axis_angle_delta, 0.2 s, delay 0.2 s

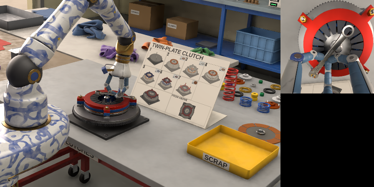R 523 34 112, -19 0 -98, 56 82 -11, 6, tips 0 -17 134, 5 6 132, -5 5 132. Base. Camera -721 -1141 822, 71 60 -37, 66 -75 6

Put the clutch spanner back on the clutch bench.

position: -0.9 0.5 0.7; gripper: 0.0; thumb: 0.0 1.2 -0.9; index: -1.3 -1.1 -1.2; middle: 1.3 -1.2 -1.3
base: 0.0 0.0 0.0
